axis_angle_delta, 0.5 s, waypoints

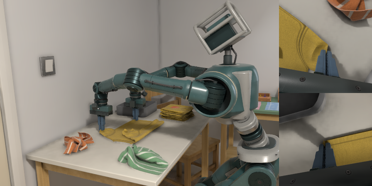R 554 -86 798, 3 -1 -100, -100 -1 -3, 3. L 621 164 809, 3 1 -100, 100 1 3, 3. Base. Camera -171 1264 1237, 45 -87 -19, -89 -45 -4

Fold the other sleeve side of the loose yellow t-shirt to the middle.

right position: -1.1 -0.1 1.4; rotation: 0.05 -0.99 -0.13 4.2; gripper: 0.0
left position: -2.4 -0.2 3.5; rotation: 0.05 -1.00 0.00 4.2; gripper: 0.2
